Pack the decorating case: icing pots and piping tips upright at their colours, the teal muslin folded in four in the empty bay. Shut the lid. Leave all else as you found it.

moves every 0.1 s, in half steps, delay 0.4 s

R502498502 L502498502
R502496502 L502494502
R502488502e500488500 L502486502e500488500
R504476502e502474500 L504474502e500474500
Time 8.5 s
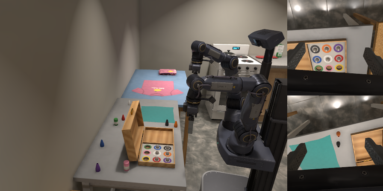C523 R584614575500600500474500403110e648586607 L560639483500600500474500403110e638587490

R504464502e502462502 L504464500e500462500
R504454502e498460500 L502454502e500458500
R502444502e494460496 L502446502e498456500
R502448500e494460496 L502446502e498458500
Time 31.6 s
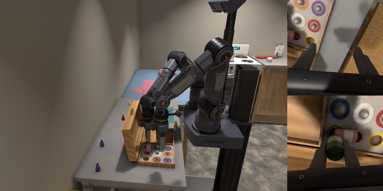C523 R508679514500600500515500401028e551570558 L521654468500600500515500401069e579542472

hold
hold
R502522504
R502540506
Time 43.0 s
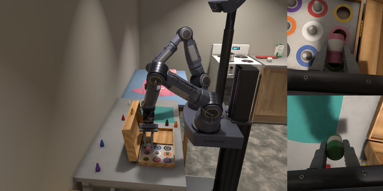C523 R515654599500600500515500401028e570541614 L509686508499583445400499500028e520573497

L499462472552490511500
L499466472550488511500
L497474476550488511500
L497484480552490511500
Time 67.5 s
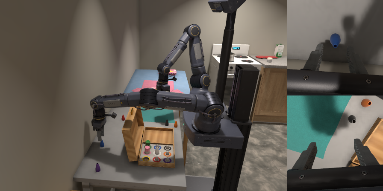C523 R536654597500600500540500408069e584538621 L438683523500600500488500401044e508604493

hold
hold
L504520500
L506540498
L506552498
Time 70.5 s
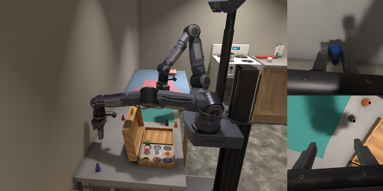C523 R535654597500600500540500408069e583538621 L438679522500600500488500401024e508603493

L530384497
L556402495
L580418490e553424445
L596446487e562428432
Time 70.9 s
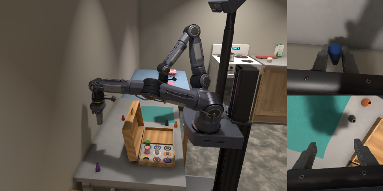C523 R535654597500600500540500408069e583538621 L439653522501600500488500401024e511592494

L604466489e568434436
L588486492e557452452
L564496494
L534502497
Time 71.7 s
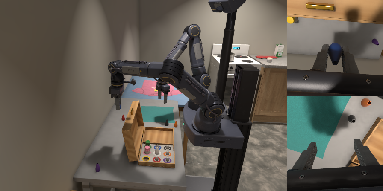C523 R535654597500600500540500408069e583538621 L467631519500600500488500401024e532565477

L538450495
L576466492
L610504489
L624532487
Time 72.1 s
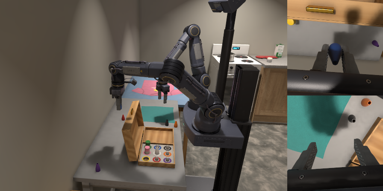C523 R535654597500600500540500408069e583538621 L468631519501600500488500401024e533565476

L624548487e585462474
L620560487e578470482
L614570487e566474492
L602584489e542484497
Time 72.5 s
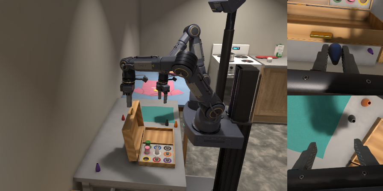C523 R535654597500600500540500408069e583538621 L485627517500600500488500401024e545556472

L584598490
L564612492
L544618495
L526624497
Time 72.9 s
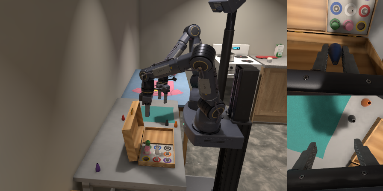C523 R535654597500600500540500408069e583538621 L509641514500600500488500401024e562549468

L514618500e402562497
L508598502
L504568502
L502532500
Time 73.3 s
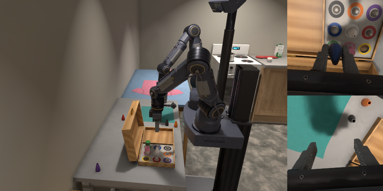C523 R535654597500600500540500408069e583538621 L521665512501600500488500401024e557551467

L500510500
hold
hold
L502508500
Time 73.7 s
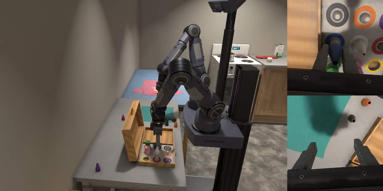C523 R535654597500600500540500408069e583538621 L523684512501600500488500401024e540563467

L500518500
L500522502
L502520502
L502520500
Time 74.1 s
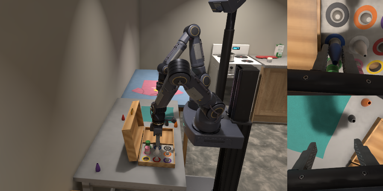C523 R535654597500600500540500408069e583538621 L522685512501600500488500401024e539563468

L502520500
hold
hold
hold
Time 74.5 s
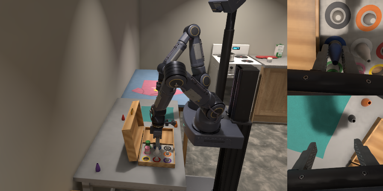C523 R535654597500600500540500408069e583538621 L522689512501600500488500401024e535566469

hold
R478488487496486500481 L502500500500500500510
R449474471492470500500 L502500500500500500509
R421462456490458502500e462508483
R407458446488450502500
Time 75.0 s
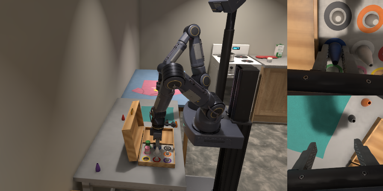C523 R535654597500600500540500408069e583538621 L522691512501600500488500401024e533568469

R398452441486444502500
R400452443486444502500
R402452445486444502500
R402454445486444502500 L502494502
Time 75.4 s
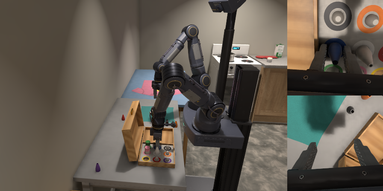C523 R526650592500600496556496417066e578539619 L522692512501600500488500401034e533568469

R398452443484444502500 L502476502
R400454445486444502500 L502454500
R409460448486446502500 L502436498
R417472450486444504500 L504424492500500500537e568454482
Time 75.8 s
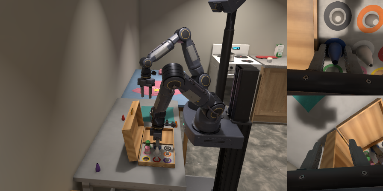C523 R504640579503599487584490447050e565544616 L522692512501600500488500401033e533568469

R439510466486446504500 L511428460e589452472
R459548475486444502500 L520432423e613448471
R482586488486446502500 L523444401e620450483
R498612496484444502500 L525454393e612456499
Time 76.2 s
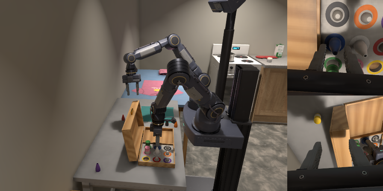C523 R483631568510597479598487487050e547555611 L522683512501600500488500401033e540562468

R504622502486444502500 L525462393e594462514
R506622504486446502500 L523464393e579468524
R506622502486446502500 L525464389
R504612502486448502500 L525466393
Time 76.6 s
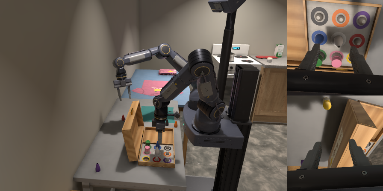C523 R473639562518595475595489528050e533569607 L525669498500600500489500401062e562551463

R504594502488458502500 L525466393
R504566502492470502500 L523468399
R502530502496484502500 L520474421
R502510502 L515480444
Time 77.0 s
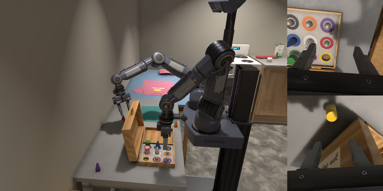C523 R474665562528592474577495564050e525585608 L529662475500600500489500401070e580544468

R502498502500500502500 L509490474
R502498502
L502498502
hold
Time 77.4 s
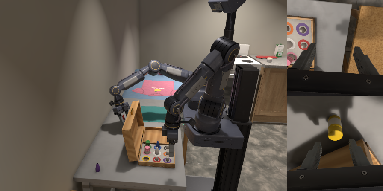C523 R474680562533591476560500580050e520596607 L533655454500600500489500401070e586541473

hold
hold
R502498504
hold
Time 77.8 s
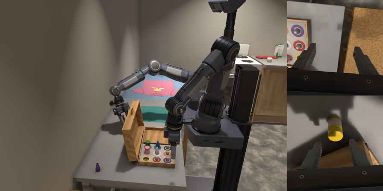C523 R474681562533591476560500580050e520596607 L534654451501600500489500401070e586541473

hold
R504498502
hold
hold
R504516502
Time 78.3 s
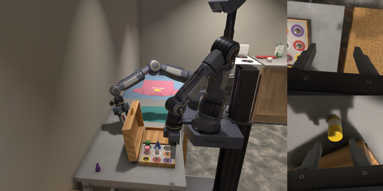C523 R474681562533591476560500580050e520596607 L534654451501600500488500401070e586541473

R506532500
R506540500
R504534502
R502528502
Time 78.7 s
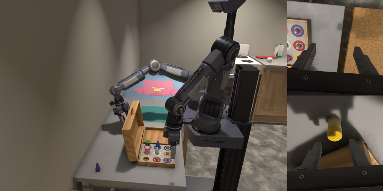C523 R474680562533591476560500580050e521596607 L534654451501600500488500401070e586541473

R502520502
R502510502
R502502502
hold
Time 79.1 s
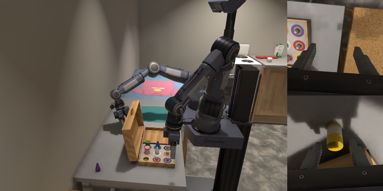C523 R475688562533591476560500580050e519600607 L534654451501600500488500401070e586541473

R502498500500500500473
hold
hold
hold
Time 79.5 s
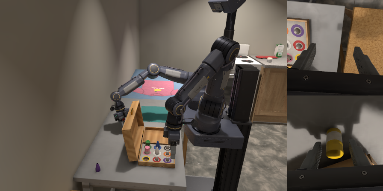C523 R475691562533591476560500580050e519602607 L534654451501600500488500401070e586541473

hold
hold
hold
R502498502500500500494
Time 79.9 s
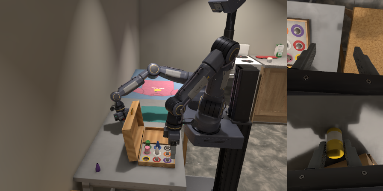C523 R475691562533591476560500580028e519602607 L534654451501600500488500401070e586541473

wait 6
R502474502500504500500
R502444500500510500500
R500410500500520502500
R500390500500528500500
R500372500498536500500
R500370498498538500500
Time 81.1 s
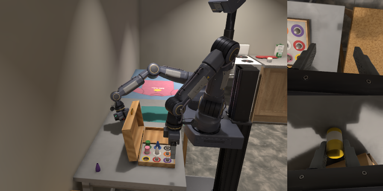C523 R475689562533591476561499580028e519601607 L534654451501600500488500401070e586541473

R500368498500536500500
R500366496500538498500e542428501 L502498502
R504368490500540498500
R507376478500544500500
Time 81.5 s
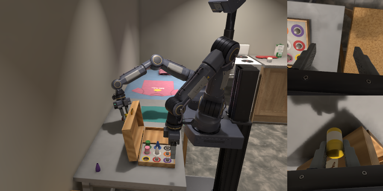C523 R474667562527592470575500566028e525585612 L534654451501600500488500401070e586541473

R519388449500548500500
R532410423500550500500
R543442399500550500500
R547472389500548500500
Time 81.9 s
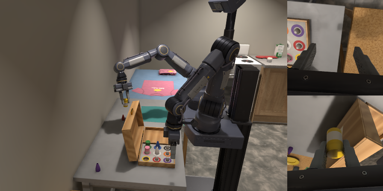C523 R474640560517591463590500543028e534569613 L534654451501600500488500401070e586541473

R549496383498542500500
R551506385498538500500
R553510383500538500500
R551512385500538500500
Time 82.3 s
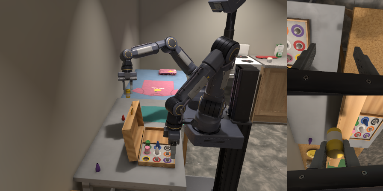C523 R479621545503592460600500508028e545556608 L534654451501600500488500401070e586541473

R551516385500540500500
R549526389498542500500
R545546399498546502500
R540570411500548500500
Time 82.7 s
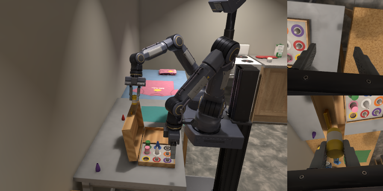C523 R489621520492592461598500479028e552552594 L534654451501600500488500401070e586541473

R532596433500550500500
R521614457500548500500
R510624484498544500500
R502626498498540500500
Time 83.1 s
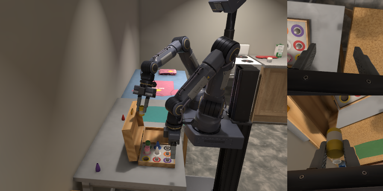C523 R499628496480591465587500450028e559552575 L534654451501600500488500401070e586541473

R500628504500538500500e520566423
R500620504500536502500
R502596504500528502500
R502568506500520500500
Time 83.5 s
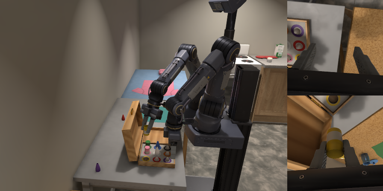C523 R503651485470592474565500424028e565561556 L534654451501600500488500401070e586541473

R502532504498510500500
hold
hold
hold
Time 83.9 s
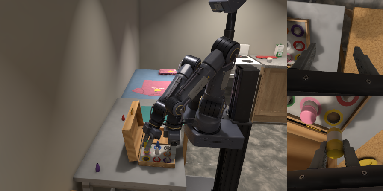C523 R503676486464591483544500410028e568575541 L534654451501600500488500401070e586541473

R500514500
R500528500
R502530500
R502522500
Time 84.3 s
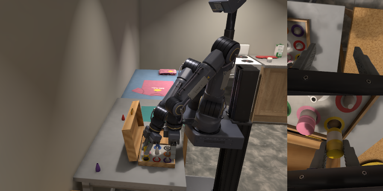C523 R503680486463591484540500408028e569578539 L534654451501600500488500401070e586541473

R502522502
R502520502
hold
R502502502
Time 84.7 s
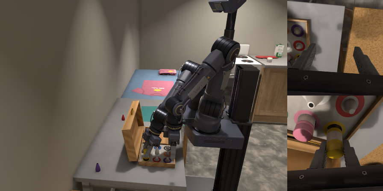C523 R503685486463591484540500408028e568581538 L534654451501600500488500401070e586541473

hold
hold
R502498502500500500510 L502470502
R502498502500500500509 L502438502
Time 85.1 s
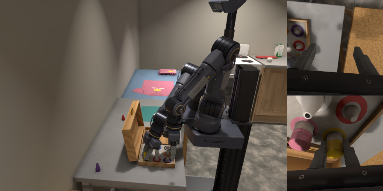C523 R503689486463591484540500408028e567584537 L534654451501600500488500401070e586541473

L502408502
L502396502
L502412504
L502436504
L502468502
